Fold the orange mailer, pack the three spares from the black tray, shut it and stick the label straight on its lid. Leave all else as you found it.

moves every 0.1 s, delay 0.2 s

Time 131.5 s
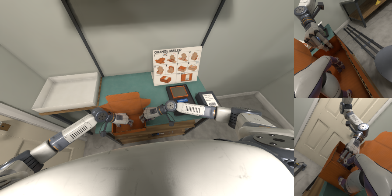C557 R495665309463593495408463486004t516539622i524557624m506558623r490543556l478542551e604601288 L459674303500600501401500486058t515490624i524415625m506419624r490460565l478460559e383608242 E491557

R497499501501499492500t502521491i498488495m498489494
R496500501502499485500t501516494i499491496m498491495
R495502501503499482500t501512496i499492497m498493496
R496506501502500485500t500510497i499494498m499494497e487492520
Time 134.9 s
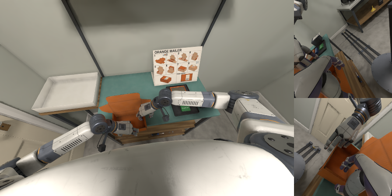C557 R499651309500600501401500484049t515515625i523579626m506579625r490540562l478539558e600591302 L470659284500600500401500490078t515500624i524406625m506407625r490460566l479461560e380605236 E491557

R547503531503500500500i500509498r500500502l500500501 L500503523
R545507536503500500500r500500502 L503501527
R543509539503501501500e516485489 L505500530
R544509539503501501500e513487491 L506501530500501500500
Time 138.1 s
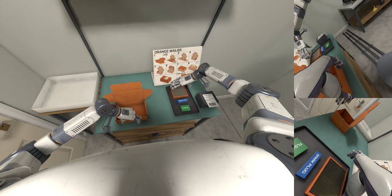C557 R569659376498599517401500485096t515464607i521630607m504630608r488627607l470622587e607581302 L473652302501600500400501491080t515501624i524406625m506406625r490460566l479461560e386607251 E491557

Rr500501500l500501499 Lt500508500i498492500m499493500r499498529l501504516
Lt500510499i498493500m498490500r497465553l498486541
Lt500508499i498496500m498491500r496439547l493452545
Li499496499r499442525l492437526
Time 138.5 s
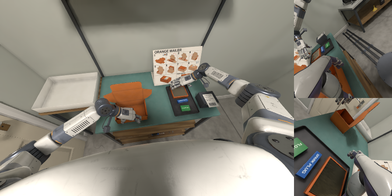C557 R569659376498599517401500485096t515464606i521630607m504630608r487631604l469625583e607581302 L473652302500600500400501491092t515507624i523399625m506401625r490462585l480464570e386607251 E491557

Lr500464503l493452502
Lr501485498l500481495
R500501500 Ll501492496
R500510500498501500500 Ll500493496
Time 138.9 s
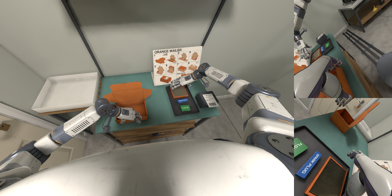C557 R569659376498599517401500485096t515464606i521630607m504630608r487631604l469625583e607581302 L473652302500600500400500491096t515512623i521395624m504394625r487398623l471403606e386607251 E491557

R500524501496501500500 Lr500499500
R500531501495500499500
R499529501
R500522501
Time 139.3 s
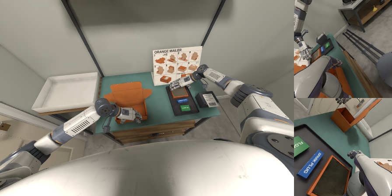C557 R569665377498599513401500486096t515464606i521630607m504630608r487631604l469625583e604583304 L473652302500600500400500491096t515512623i521395624m504394625r488393622l472398604e386607251 E491557

R500517499
R500510499
hold
R500501501
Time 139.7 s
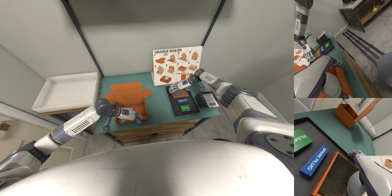C557 R569673376499599512401500485096t515464606i521630607m504630608r487631604l469625583e596588306 L473652302500600500400500491096t515512623i521395624m504394625r488393622l472398604e386607251 E491557

hold
hold
hold
Rt500502502i500497502m500498502r500497502l501498503
Rt500509509i500488510m500488510r500488510l503490511
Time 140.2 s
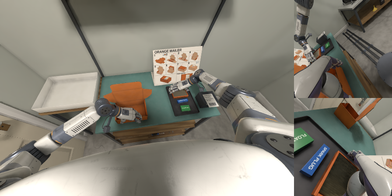C557 R569674376499599512401501485096t515464606i521630607m504630608r487631604l469625583e595589306 L473652302501600500400501491096t515512623i521395624m504394625r488393622l472398604e386607251 E491557

Rt500512510r500488510
Rt500510508i500488509m500488509r500488509l502490510
Rt500504504i500498501m500495504r500494504
Rt500499499i500496502m500499500r500499500l500496503
Rt500505501i500494502m500499498r500499500
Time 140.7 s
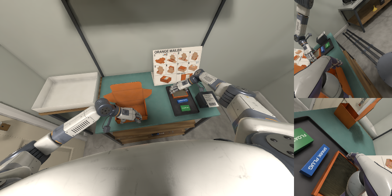C557 R569673377499599512401501485096t515472614i521620616m504619618r487619614l472615594e596589306 L473652302501600500400501491096t515512623i521395624m504394625r488393622l472398604e386607251 E491557

Rt500512504i500490504m500497499r500498501
Rt500513506r500498501
Rt499512506i500487506m500492504r500496501l500497502
Rt499512505r500495502
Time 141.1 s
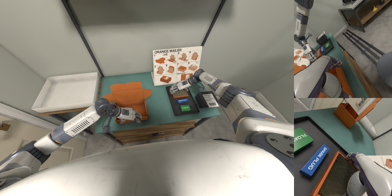C557 R569674376499599512401500485096t516474615i521618616m504618617r487618615l472611597e596589306 L473652302500600500400501491096t515512623i521395624m504394625r488393622l472398604e386607251 E491557

Rr500496502
Rm500493502r501497501
hold
R500500500t498511505r501496502 L496499502499499499500t500487502i500508501m500508500r500509500l500508504
R500495500 L484496505495494496500t500483502i500512501m500512500r500512500l500511505
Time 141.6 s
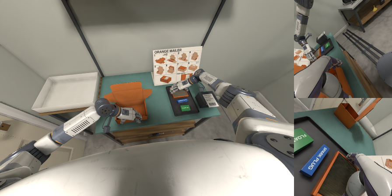C557 R569673377499599512401501485096t516475616i521619617m504618619r487618615l472608599e596589307 L473652302501600500400501491096t515512623i521395624m504394625r488393622l472398604e386607251 E491557

R499487500 L470494508491489493500t500485501i500511500m500512500r500511500l500511504
R499476501t497511504r500495502 L463493509489486491500t500490500i500506499m500512500r500511500l500511502
R495472496e522483492 L463493508490486491500t500491499i500507499m500512500r500512500l500507501
R483475480 L463494508489486491500t500496500i500511500m500512500r500511500l500506500
